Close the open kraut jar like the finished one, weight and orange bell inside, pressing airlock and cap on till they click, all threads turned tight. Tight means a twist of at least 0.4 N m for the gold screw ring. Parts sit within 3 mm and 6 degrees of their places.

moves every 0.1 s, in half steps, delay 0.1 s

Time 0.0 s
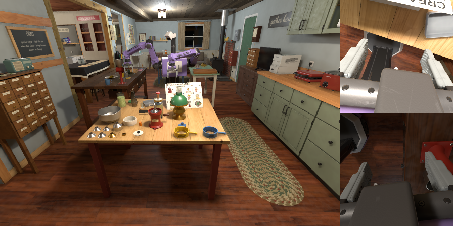C526 R364602787500600499401500489094e441518767 L509607709500600500401500488094e581545751

hold
R506488497
R514470489
R529448478
R545432465
R557436455
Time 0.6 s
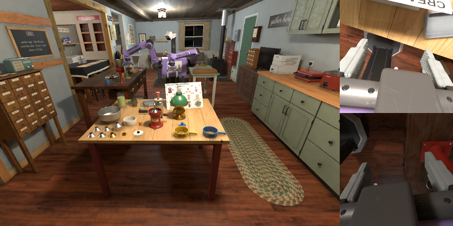C526 R365599786500600499401500489094e443518767 L508607709500600500401500488094e581545751

R564456450e581502485
R559488455502500500500
R544518463
R528528477
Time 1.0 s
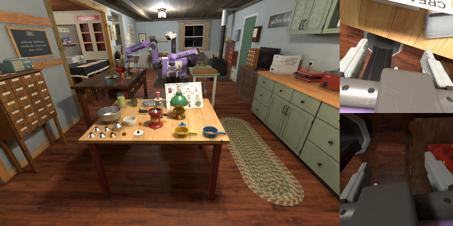C526 R374591779499600500401499489094e455517766 L509607709500600500401500488094e581545751

hold
hold
hold
hold
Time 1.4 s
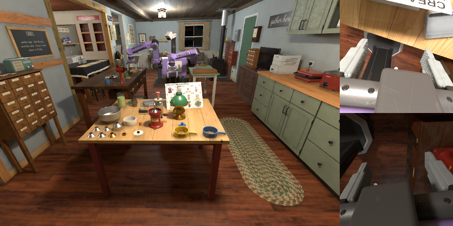C526 R378595776500600500401500489094e459519764 L509607709500600500401500488094e581545751

hold
hold
B499500503
B498500509
B496500519
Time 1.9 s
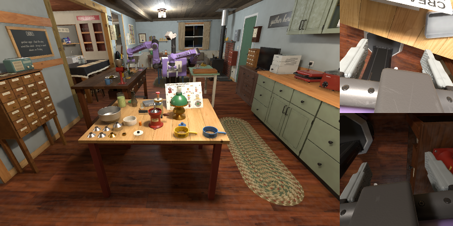C526 R378595776500600500401500489094e459519764 L509607709500600500401500488094e581545751

B493500529
R504500499 L504500501 B491500539
B489500548
R502500500 B487499556
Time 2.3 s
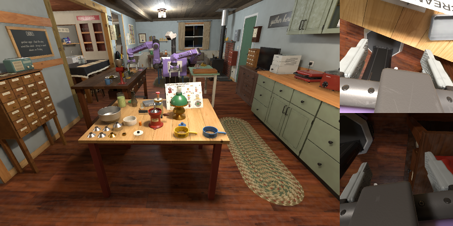C526 R381595769500600500402500482094e463519763 L517607711500600501402500481094e585545758

B485499564
R502498500 L502498502 B483499570
R502498500 L502498502 B482499575
B481499580
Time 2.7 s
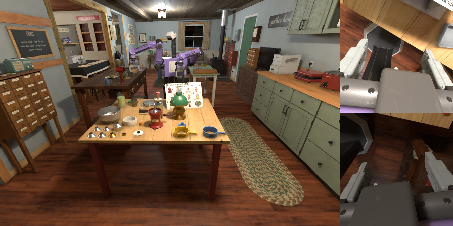C526 R390595754500600500405500468094e473519760 L533607717500600500406500467094e595545777

B480498584
B480498587
B479498588
L500500502 B479498587
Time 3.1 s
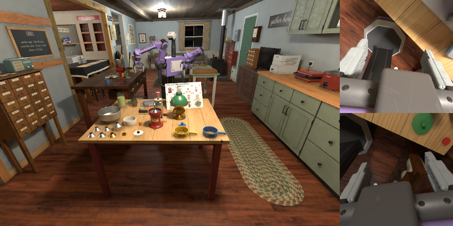C526 R410595733500600500417500444094e487519760 L557607734500600500417500444094e602544805

R500500500 B479498586
B480498584
B481498581
B482498577
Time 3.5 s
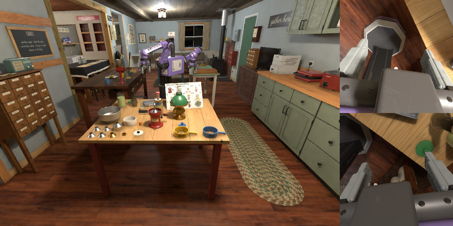C526 R433595719500600500433500426094e501519764 L576607756500600500433500425094e602544835

B483499571
R498500500 B485499564
L498500498 B486499557
B488499551
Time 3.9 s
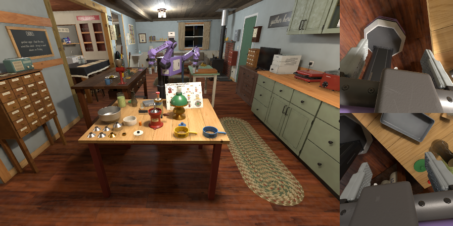C526 R455595712500600500449500414094e512519769 L587607777500600500450500413094e596545859

B490499542
R498500500 B493499533
L500500498 B495499523
B497499513
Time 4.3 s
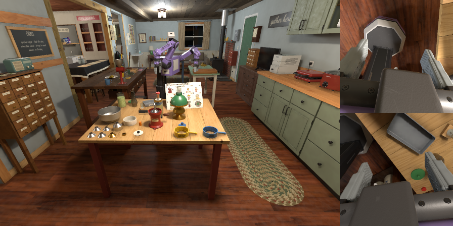C526 R468595709500600500461500408094e518519774 L591607790500600500461500408094e590545873

R496502499 L499500496 B501499505
B509499504
B519500508
R506500497 B531500515
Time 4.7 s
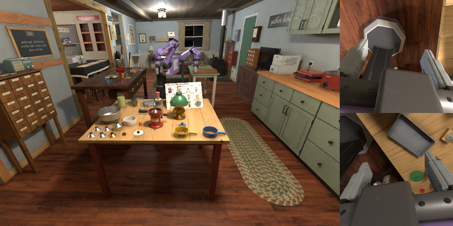C526 R471595709500600500463500407094e520518774 L592607792500600500463500407094e590545875

B542500521
R512498500 B551501524
L506502501 B558501528
L502500502 B565502530
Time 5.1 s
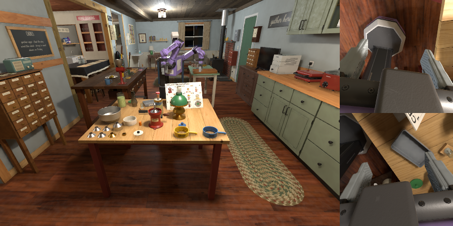C526 R491595702500600500466500406094e537518769 L609607790500600500467500406094e603545873

B570502531
B572503532
B573503531
B572503530
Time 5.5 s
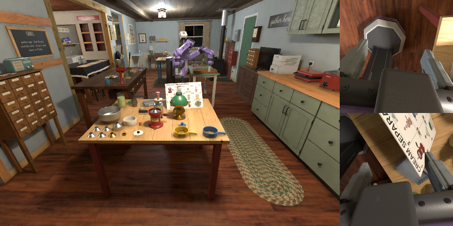C526 R529595693500600500474500403094e570518764 L639607790500600500475500403094e627545873

B569502527
B564502525
B557502522
B549502520
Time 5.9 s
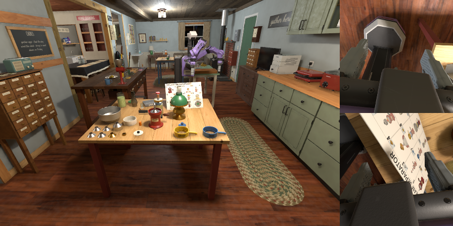C526 R569595687499600500482500402094e603518761 L671607793499600500482500402094e651545874

B540501514
L494498501 B530501510
B519501506
R492500499
